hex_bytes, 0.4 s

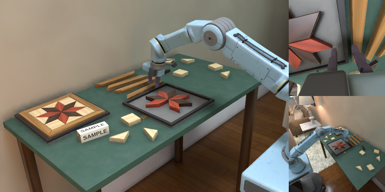R 30 606 1358, -10 99 10, -71 -14 69, 35. Base. Camera 659, -2 44 90, 100 4 0

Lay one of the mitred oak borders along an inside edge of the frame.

6249FF87B7577FA7E6848800800800
